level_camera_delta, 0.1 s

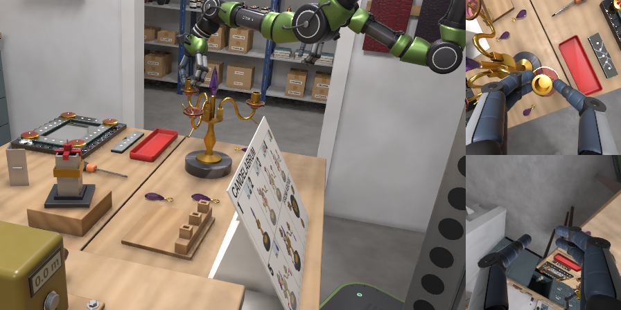R 291 287 1641, -32 91 25, 28 35 -90, 38, tips 0 -28 146, 12 27 146, -12 27 146. L -108 348 1375, -9 92 -39, -72 21 67, 30, tips 0 24 145, 12 -23 147, -12 -23 147. Base. Camera 602, 3 39 92, 100 -9 0

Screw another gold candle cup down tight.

R500500500500500500499t500501500i500500500m500500500 L500500499500504500491t500496500i500505499m500505500 B500500500
